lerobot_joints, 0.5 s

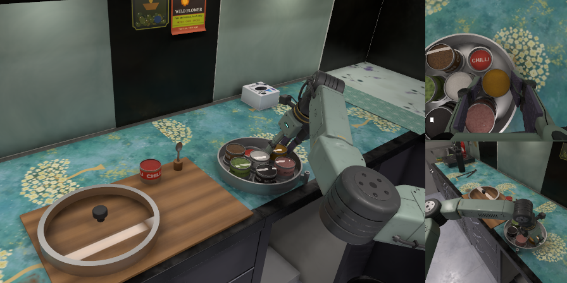R joints -55 100 80 108 95 77 -44, 797 -25 890, 43 -9 -90, -21 -98 0, 58. Torso joints 579. Camera 310 769 1440, 59 -63 -51, -70 -71 7
{"j1.pos": -54.9, "j2.pos": 100.4, "j3.pos": 80.4, "j4.pos": 108.0, "j5.pos": 94.7, "j6.pos": 76.7, "j7.pos": -43.6, "grip.pos": 48, "t1.pos": 578.7}

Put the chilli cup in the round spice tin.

{"j1.pos": -54.6, "j2.pos": 102.5, "j3.pos": 77.7, "j4.pos": 106.2, "j5.pos": 91.7, "j6.pos": 78.7, "j7.pos": -42.4, "grip.pos": 48, "t1.pos": 578.8}
